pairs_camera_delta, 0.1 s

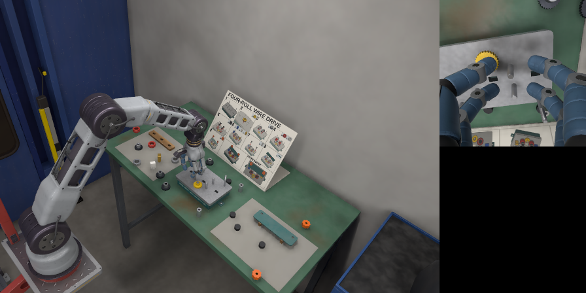R -115 97 1481, -9 75 66, -62 -56 55, 35, tips 18 -26 147, 18 25 147, -18 25 147, -18 -25 147. Base. Camera 1156, 9 -75 -65

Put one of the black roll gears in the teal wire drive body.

position x=-51 y=-22 z=+14 rotation rx=-1.6 ry=+11.4 rz=+10.4 grip=+1 thumb thumb_x=+0 thumb_y=+0 thumb_z=+0 index index_x=+0 index_y=+0 index_z=+0 middle middle_x=+0 middle_y=+0 middle_z=+0 ring ring_x=+0 ring_y=+0 ring_z=+0 | base forward=+0 left=+0 turn_left=+0.0
